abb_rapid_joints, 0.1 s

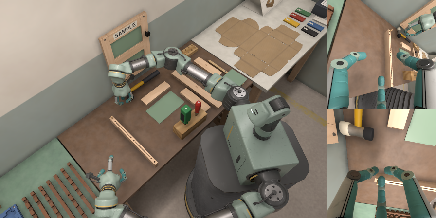R joints 98 51 -91 73 -128 116 56, 572 -418 129, 4 -2 -100, -27 96 -3, 17, tips 0 -17 147, 14 8 147, -14 8 146. L joints 80 17 -64 56 -90 83 -90, 641 -35 169, 1 -82 -57, -15 -56 81, 78, tips 0 47 147, 41 -24 147, -40 -24 146. Torso joints 276. Base. Camera 435 373 1233, -5 -54 -84, -99 15 -3
T_ROB_R: MoveAbsJ [98.0,51.5,-90.9,72.5,-127.6,116.3,56.4], vmax, fine, tool0;
T_ROB_R: g_MoveTo 16.6;
T_ROB_R: Set_thumb [0.0,-16.8,146.9];
T_ROB_R: Set_index [14.2,8.0,146.9];
T_ROB_R: Set_middle [-13.7,8.1,146.2];
T_ROB_L: MoveAbsJ [80.3,16.5,-64.2,56.3,-89.8,83.3,-90.3], vmax, fine, tool0;
T_ROB_L: g_MoveTo 78.5;
T_ROB_L: Set_thumb [0.0,47.5,147.0];
T_ROB_L: Set_index [40.8,-23.8,146.6];
T_ROB_L: Set_middle [-40.4,-24.0,146.1];
Set_torso [275.8];
Set_base [0.0,0.0,0.0];

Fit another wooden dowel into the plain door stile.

T_ROB_R: MoveAbsJ [100.6,63.9,-91.4,85.0,-128.7,120.1,60.9], vmax, fine, tool0;
T_ROB_R: g_MoveTo 16.0;
T_ROB_R: Set_index [14.1,7.8,147.0];
T_ROB_R: Set_middle [-13.6,8.3,146.2];
T_ROB_L: MoveAbsJ [80.3,16.5,-64.2,56.2,-89.7,83.3,-90.4], vmax, fine, tool0;
T_ROB_L: g_MoveTo 78.1;
T_ROB_L: Set_thumb [0.0,47.4,147.0];
T_ROB_L: Set_index [41.1,-24.2,146.6];
T_ROB_L: Set_middle [-40.2,-23.8,146.1];
Set_base [0.2,-0.1,0.0];
